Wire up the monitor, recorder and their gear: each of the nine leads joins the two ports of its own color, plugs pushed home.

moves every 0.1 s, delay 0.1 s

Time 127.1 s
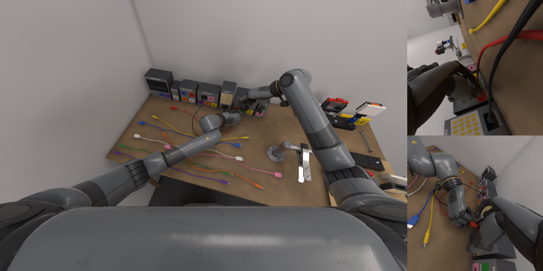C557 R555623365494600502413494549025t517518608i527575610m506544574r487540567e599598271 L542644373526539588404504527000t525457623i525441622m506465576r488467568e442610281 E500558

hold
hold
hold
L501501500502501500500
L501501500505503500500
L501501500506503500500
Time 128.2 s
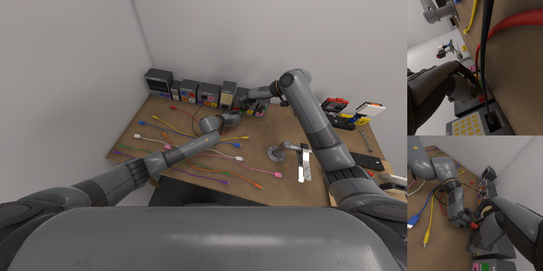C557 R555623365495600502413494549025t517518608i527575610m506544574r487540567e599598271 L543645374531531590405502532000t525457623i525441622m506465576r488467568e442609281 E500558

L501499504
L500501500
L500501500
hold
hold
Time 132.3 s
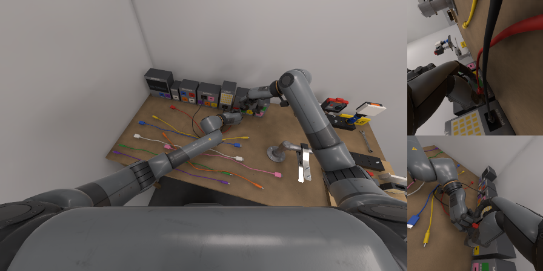C557 R555623365494600502413494549012t525528608i526572611m506541574r487538566e599598271 L544645376526531591404502527014t525475624i526425625m506465576r488467568e446610279 E500558

Rt501507499r500497500
Ri500496501m500497500
Rt500502501i500496501m500498501r500498501
Rt500500503i500496501m500499502r500498502
Rt500499504i500496501m500499502
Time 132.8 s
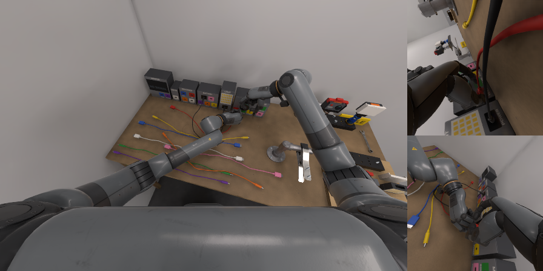C557 R555623365494600502413494549000t526537608i526567613m506536574r487534566e599598271 L544645376526531591404502527014t525476624i526425625m506465576r488467568e446610279 E500558

Rt500498505i500496501m500499502
Rt500498504i500496501m500499502
Rt500498504i500496501
Rt500499503i500498501 L500500499t494513499i501489497m500491499r499493499
Rt500499503i500500502 L498497494t492515494i501494489
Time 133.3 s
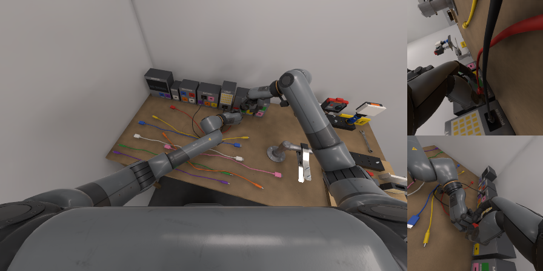C557 R555623365494600502413494549000t526534614i525561615m506535577r488533568e599598271 L544645376526531591404502527014t525476624i526425625m506465576r488466568e446610279 E500558

Ri500501502 L496493486t493508485i501499485
Rt499499502i500502502 L494484476t497501485i500506488
Rt499498502i500502502 L491475469t499496489i500509494
Ri500502502 L483468468497497498500t500492496i500503499
Rt500498502i500502502 L475466472494493496500t499497499i499505500
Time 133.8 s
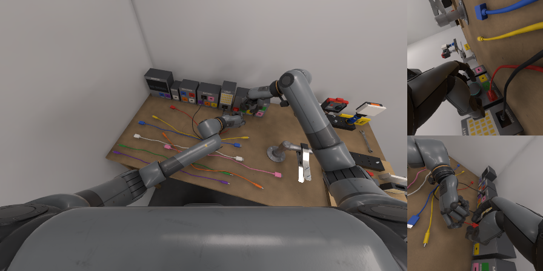C557 R555623365494600502413494549000t525532618i525563618m506535577r488533568e599598271 L540636365526532591404503526025t518483608i526427609m506456575r487460567e439614273 E500558

Rt500497503i500503502 L463472481489487493500t500496499e488512464
Rt500496503 L453481489485483491500e494512460
Rt500496503i500503501 L449488495483481490500t500497500
Rt499496503i500503502 L448492499483481490500t500498499i500505498m500500499r500500499
Rt499496502 L449494503483480490500t499500500i500500499m500500499r500500501
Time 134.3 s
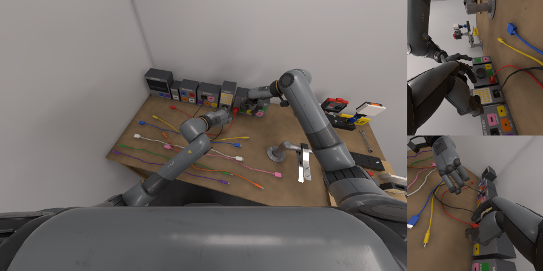C557 R555623365494600502413494549007t525527622i525567621m506535577r488533568e599598271 L516625358508552585402520496017t518478608i526431609m506456575r487460567e432620254 E500558

Rt500498501i500502501 L450495506483480490500t499500500i500499500m500500499r500500501e497501488
Ri500502501 L452497510482480489500t500500501m500500501e497500497
Ri500502501 L453500516482480489500m500500501e502500504
Ri500502501 L456503522483480490500r500500499e498497515
Ri500502501 L459504528483480490500e499495523
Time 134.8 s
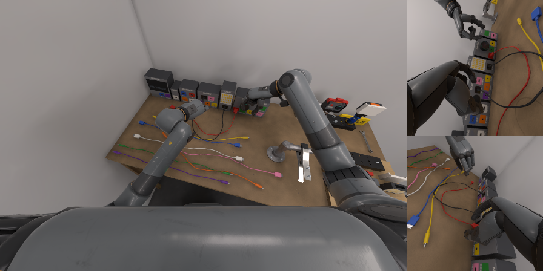C557 R555623365494600502413494549012t525525624i526571623m506535577r488533568e599598271 L489625363493577563417530454017t517477608i526431609m506456575r487460567e431621249 E500558

Ri500502501 L461507534483480490500e504494529
Ri500502501 L462510537483481490500e498490535
Ri500502501 L463510539483481490500e497487538
L462510539483480490500
L462512539483481490500
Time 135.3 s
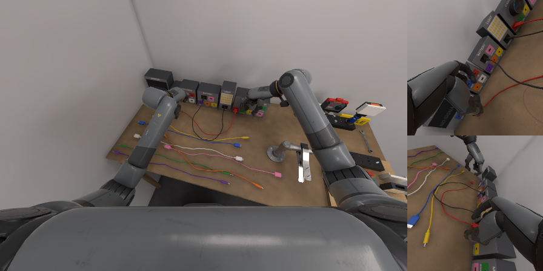C557 R555623365495600502413494549014t525524624i526574625m506535577r488533568e599598271 L468631381493595530446522419017t517477608i526431609m506456575r487460566e430616266 E500558

L465515536485482491500
L472523529488486493500
L480530521492490495500
L488532512496494497500
L495530505
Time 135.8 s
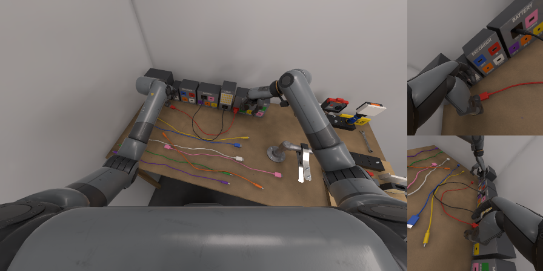C557 R555623365495600502413494549014t525524624i526575625m506535577r488533568e599598271 L453644396503600505472506404017t517477608i526431609m506456575r487460566e433607283 E500558

L499520501
L500509499
L500503499
hold
hold
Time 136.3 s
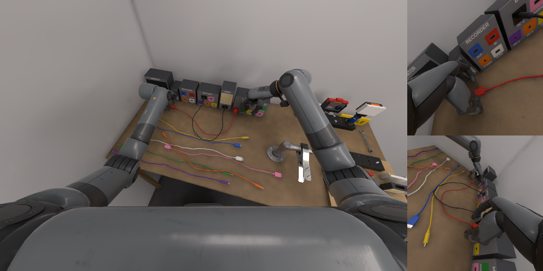C557 R555623365494600502413494549014t525524624i526575625m506535577r488533568e599598271 L452651396503600505472506404017t517477608i526431609m506456575r487460566e434607284 E500558

hold
L500502501500499500500
L501504501499499500500e497498502
L501505501499499500500e495498502
L499505501e496498502
L500505501500499500500e497498501
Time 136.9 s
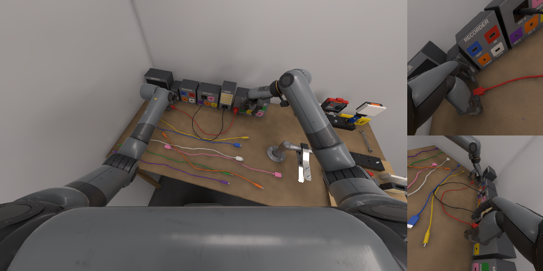C557 R555623365494600502413494549014t525524624i526575625m506535577r488533568e599598271 L452653397503600504474505404017t517477608i526431609m506456575r487460566e433606284 E500558

L500505501
L500506501
L500506500
L501505500
L500506500
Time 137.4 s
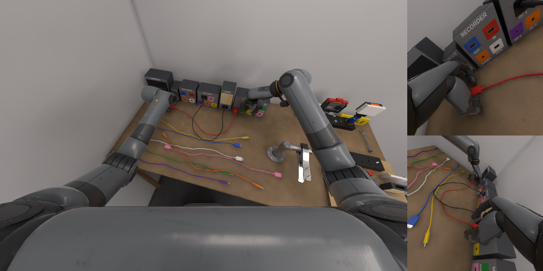C557 R555623365494600502413494549014t525524624i526575625m506535577r488533568e599598271 L452656397502600505474505404017t517477608i526431609m506456575r487460566e432606285 E500558

L500505500
L500500500
hold
hold
hold
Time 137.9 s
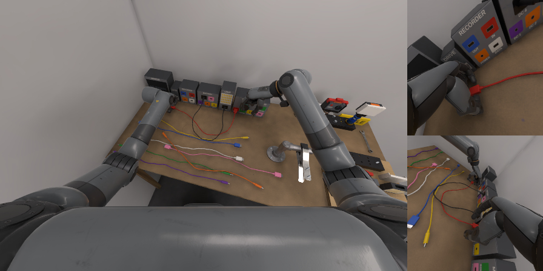C557 R555623365494600502413494549014t525524624i526575625m506535577r488533568e599598271 L453657397502600505474505404017t517477608i526431609m506456575r487460566e433606285 E500558

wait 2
Lt500499499
Lt500495499i500505500
Lt500495500
hold
Li500505500
Lt500499500i500505500
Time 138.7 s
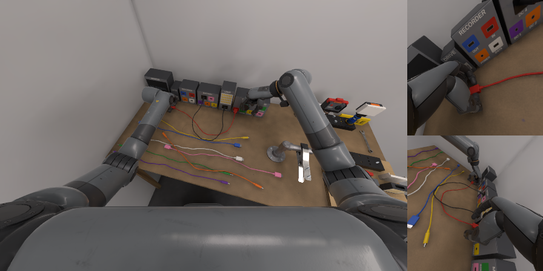C557 R555623365494600502413494549014t525524624i526575625m506535577r488533568e599598271 L453657397502600505474505404010t518472608i526436609m506456575r487460566e433606285 E500558

Lt500498500i500505500
Lt500497500
Lt500500499i500501499m500500499
L500501500t500498498i500503498m500500497r500500497
hold
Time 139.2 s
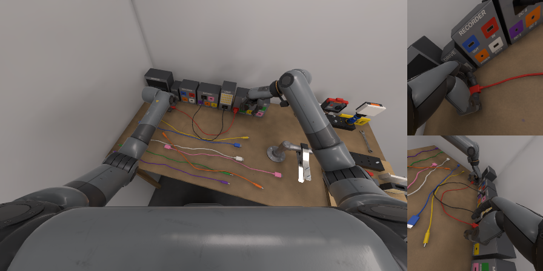C557 R555623365494600502413494549014t525524624i526575625m506535577r488533568e599598271 L453657397502600505474505404007t517472608i525440609m506456575r487460566e433606285 E500558

L500501500t501496499i500504499m500500497r500500497
L500501500m500500497r500500497
Lm500500497r500500497
L500502500m500500497r500500497
Lm500500497r500500497
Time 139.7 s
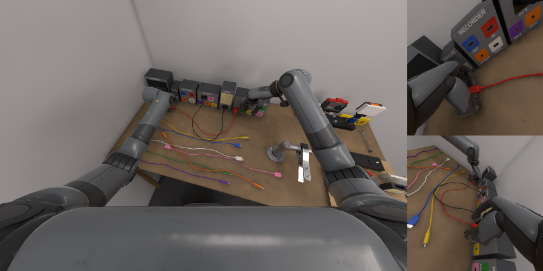C557 R555623365494600502413494549014t525524624i526575625m506535577r488533568e599598271 L453658397502600505474505404006t517471607i525440609m506456570r487460561e433606285 E500558

hold
Lm500500497r500499498
hold
hold
R492500499503500499500 L500494500t501496499i500505498r500499500
R482500497507499497500 L501485499t501492497i499508496
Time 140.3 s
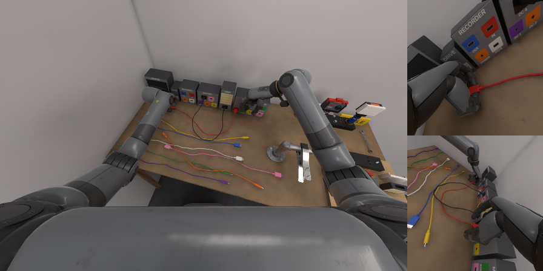C557 R555623365495600502413494549014t525524624i526575625m506535577r488533568e599598271 L453657397502600505474505404006t517471607i525440609m506456566r487459558e433606285 E500558

R466500493513498494500 L503471497500505500500t501489496i499511494m500499499
R453499491519498492500 L505462494500511500500r500499499
R445499489522498491500 L509468491500519500500t502488496i499512494m500499499
R441500488523497490500 L514479489499526500500m500500499
R439501489524497490500e474521490 L516485489499529500500r500500499
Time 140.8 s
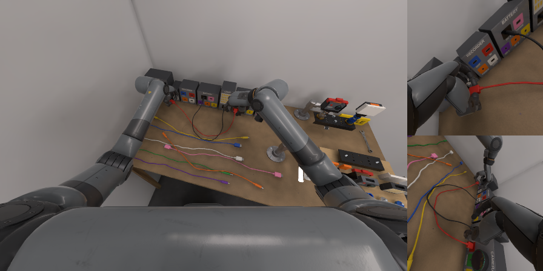C557 R533623362508594532410492544014t525524624i526575625m506535577r488533568e595604266 L456643395503600504455505411006t517471608i525441609m506455564r486457557e429605285 E500558

R440501490525497490500e468522491 L516487489499530499500t502488495
R441500490525497490500 L516489488499530499500
R442501490525497489500 L516491487500529499500
R441503492526497489500 L518493486499529500500
R443504496526497489500 L518496487499529500500
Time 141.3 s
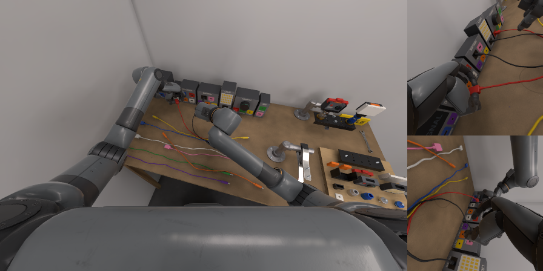C557 R500623358522567571407493535014t525525624i526575625m506535577r488533568e578615261 L465637388505600502415505448006t516470608i525441609m506455564r486457556e425599290 E500558

R447509504527497489500e463509499 L518498487499529499500
R454514511526497489500e474501512 L518500487499528499500
R467517517522497491500e485494523 L516500489499524500500
R482518522517498493500e494489529 L512500492500518500500
R493513517510499496500e499490522 L508500495500511500500
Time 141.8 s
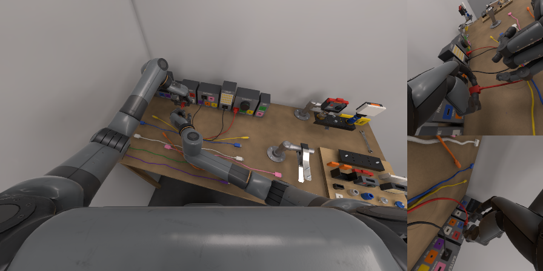C557 R475628363527525593404498528014t525525624i526575625m506535577r488533568e561617265 L474636381505600499400505495006t516470608i525441609m506455564r486457556e429592298 E500558

R500505510505499498500e501495511 L504500497499505500500
R501501503
hold
hold
hold
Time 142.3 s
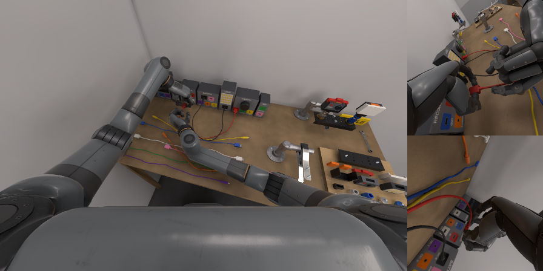C557 R474630367526517595404498527014t525525624i526575625m506535577r488533568e561615271 L476636380505600498400505503006t516470608i525441609m506455564r486457556e430590300 E500558

hold
hold
hold
R501499500 Lt504488495i499512493
hold
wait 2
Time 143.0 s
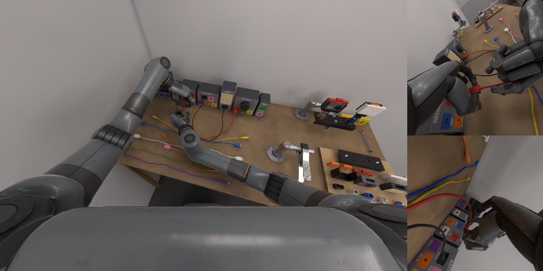C557 R474630367526517595404498527014t525525624i526575625m506535577r488533568e561615271 L476636380505600498400505503006t517471608i525441609m506455564r486457556e430590300 E500558

hold
hold
R499500504501500500500
R498500509502499500500
R498500515502499500500
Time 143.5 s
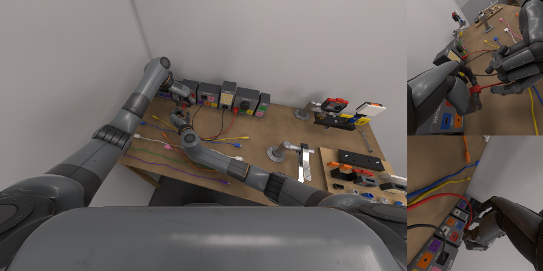C557 R474630367526517595404498527014t525525624i526575625m506535577r488533568e561615271 L476636380505600498400505503006t518471608i525441609m506455564r486457556e430590300 E500558

R500502518
R500501512501499500500
R500501505
hold
hold
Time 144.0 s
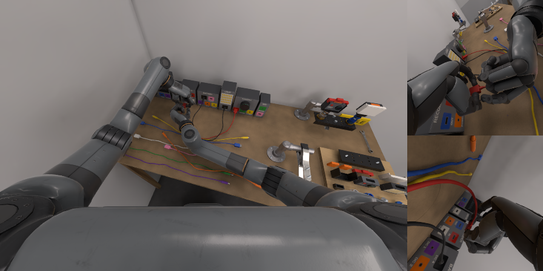C557 R473630374525515596403498525014t525525624i526574625m506535577r488533568e559613275 L476636380505600498400505503006t517471608i525441609m506455564r486457556e430590299 E500558

hold
hold
Ri500499500
Rt500517499i499493501
Rt501521498i499484496
Ri499484496
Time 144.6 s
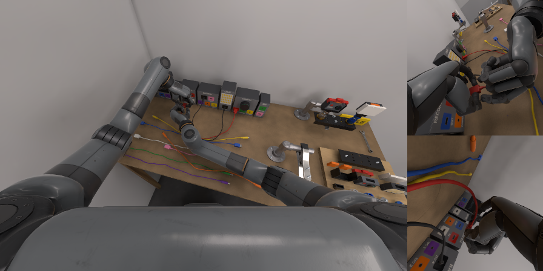C557 R473630374525515596403498525005t525532624i526572626m506535577r488533568e559613275 L476636380505600498400505503006t517471608i525441609m506455564r486457556e430590300 E500558

Ri499484495
Rt500510497i499485494
Rt500513495
R501500501t500516493
Rt500517492
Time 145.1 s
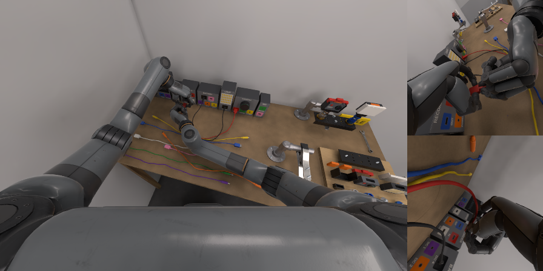C557 R473630374525515596403498525000t525542623i525559622m506535577r488533568e559613275 L476636380505600498400505503006t517471608i525441609m506455564r486457556e430590300 E500558

Rt500518491
Rt500520489
Rt501522488
hold
Lt502491497i499509495
R500499500 Lt501497499i500503498
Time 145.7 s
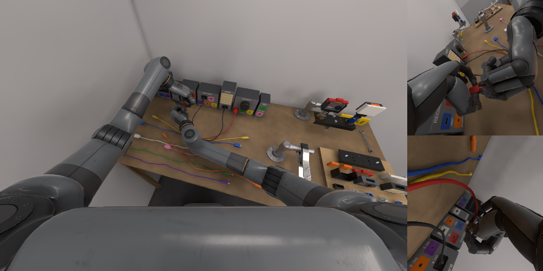C557 R473630374525515596403498525000t525542622i525560622m506535577r488533568e559613276 L476636380505600498400505503006t517471608i525441609m506455564r486457556e430590300 E500558

Lt500501500i500499500
R500498500 L500499499t500502500
L500498499t500502500i500498500
R500498500 Lt500503500i500498500
L500498501t501506500i501493500m500500502r500501502
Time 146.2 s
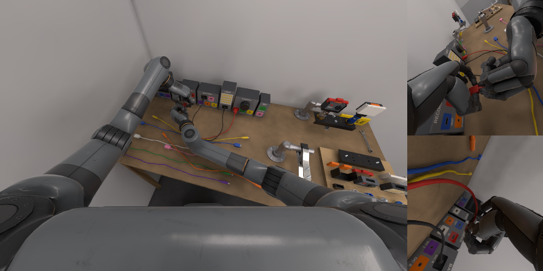C557 R474630374525515596403498525000t525543622i525560622m506535577r488533568e559613275 L476635380505600498400505503008t517472608i525439610m506455564r486457556e430590300 E500558

L500492503t500510500i501488500m500501505r500501505
L498485505i501488499m500500506r500502506
L487478512t500504500m500500506r500502506
L474473519500499500500m500500506r500501505
L467474523500492499500r500500504
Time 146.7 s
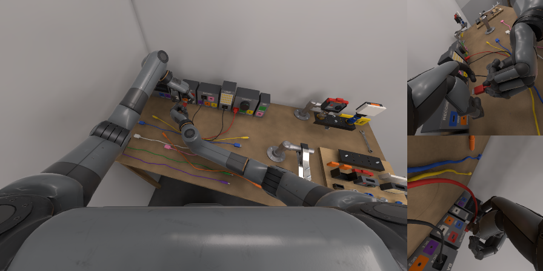C557 R473630374525515596403498525000t525543622i525560622m506535577r488533568e559613276 L473630383505600498400505503025t517483608i526426609m506456570r487459563e430586302 E500558

R501500502 L467477524500484499500m500500503
R504500510 L477484518500482499500
R509502521499500499500 L488490511500484499500m500500501
R513508533 L495496506500489500500
R515511538499500499500
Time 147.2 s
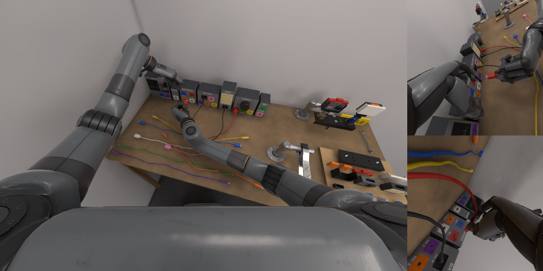C557 R476630379525515596403498525000t525543622i525560622m506535577r488533568e560611278 L460619393507600499403507478025t517482608i527425609m506456575r487459566e426580305 E500558

R510510527499500499500 L500501501
R504506513
R501503503
hold
L500500500500499500500
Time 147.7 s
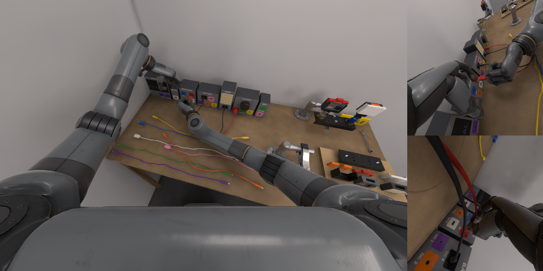C557 R480634390525516596403500525000t525543622i525560622m506535577r488533568e558607284 L459619394507600499404506474025t517482608i527425609m506456575r487459566e425580304 E500558

hold
L500500500500500500500
hold
R500499501501500500500
R501500502502499500500
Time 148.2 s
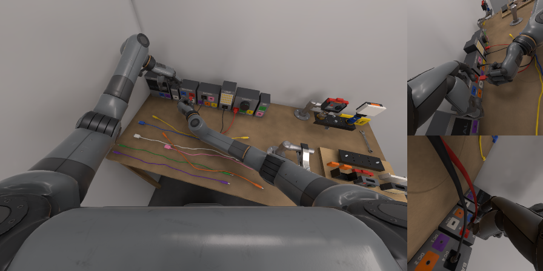C557 R480634390525516596403500525000t525543622i525560622m506535577r488533568e558607284 L459619394507600499404506474025t517482608i527425609m506456575r487459566e425580304 E500558

R501501503502499500500
R501501504502499501500
R501500504
R501499503
R501499503
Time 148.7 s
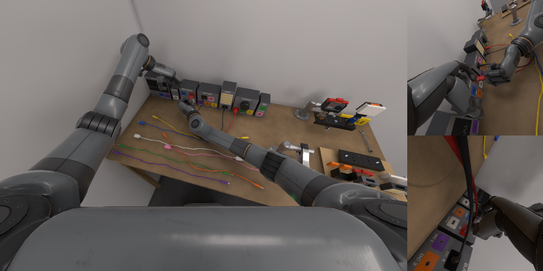C557 R480635392524513596403498524000t525543622i525560622m506535577r488533568e558606286 L459619394507600499404506474025t517482608i527425609m506456575r487459566e425580304 E500558

R501500503
R501500503
R502500504
hold
hold
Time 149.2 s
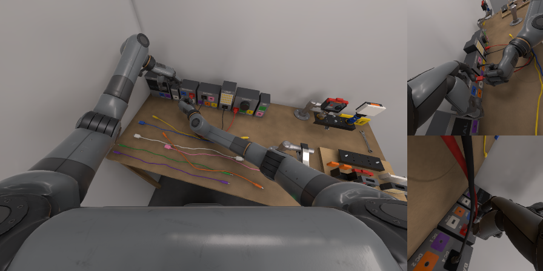C557 R480634394523513596403498524000t525543622i525560622m506535577r488533568e558605287 L459619394507600499404506474025t517482608i527425609m506456575r487459566e425580305 E500558

hold
R502500505500502500500
R502499507500504500500
R503499508500505500500t500503500
R504500509500505500500t501505499
R505501511t501507499
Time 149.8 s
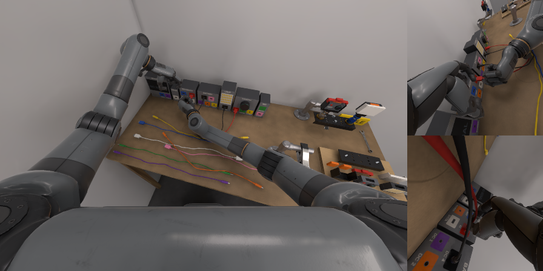C557 R480634395527513595404498528000t525542622i525560621m506535577r488533568e556605287 L459619394507600499404507474025t517482608i527425609m506456575r487459566e425580305 E500558

R507500512t500510498
R507500512t500513496
R507500513501502500500t500516495
hold
hold
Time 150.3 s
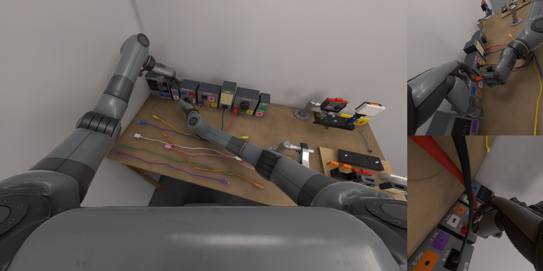C557 R481634396529513595405498530000t525542623i525559622m506535577r488533568e554605288 L459618394507600500404507474025t517482608i527425609m506456575r487459566e425581306 E500558

R506500511500501500500
R505500509
R504500507
R503500505
R503500504
